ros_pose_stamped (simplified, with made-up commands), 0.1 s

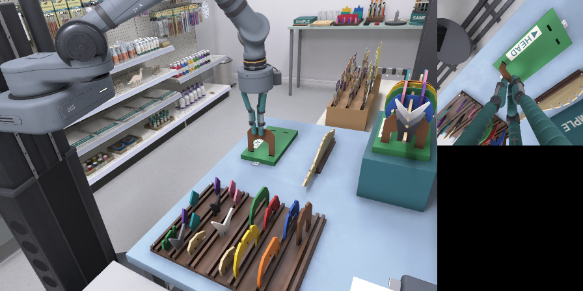R 566 262 905, 1 1 -100, 23 97 1, 11. Base. Camera 741 -570 1342, -31 81 -49, 95 30 -9
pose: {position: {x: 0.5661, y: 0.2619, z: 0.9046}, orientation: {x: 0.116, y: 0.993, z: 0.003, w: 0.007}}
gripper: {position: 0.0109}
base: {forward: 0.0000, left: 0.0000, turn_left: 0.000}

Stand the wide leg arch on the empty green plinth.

pose: {position: {x: 0.5652, y: 0.2629, z: 0.9015}, orientation: {x: 0.116, y: 0.993, z: 0.003, w: 0.007}}
gripper: {position: 0.0000}
